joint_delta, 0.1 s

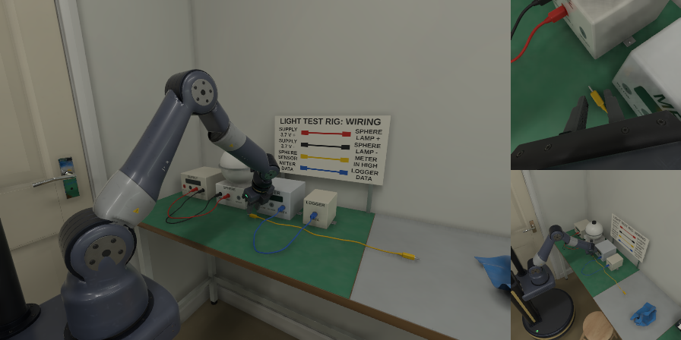R joints 14 44 82 39 51 -110, 595 -19 40, 28 43 -86, 93 -35 13, 30. Torso joints 433. Base. Camera -133 -486 412, 82 51 -24, 53 -85 -2

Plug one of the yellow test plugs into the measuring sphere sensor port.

R498515508513475484500 B500500500
